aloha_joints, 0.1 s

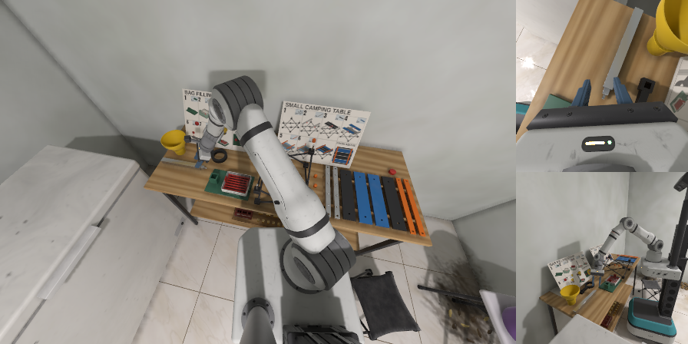R joints -36 53 91 61 34 58, 524 468 87, -7 55 -83, 96 26 9, 42. Torso joints 511. Base. Camera -5 151 790, 55 1 -83, 1 -100 0
[-0.623, 0.929, 1.588, 1.068, 0.595, 1.005, 0.38, 0.511, 0.000, 0.000, 0.000]

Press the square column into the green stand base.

[-0.649, 0.964, 1.560, 1.239, 0.530, 1.027, 0.38, 0.511, 0.000, 0.000, 0.000]
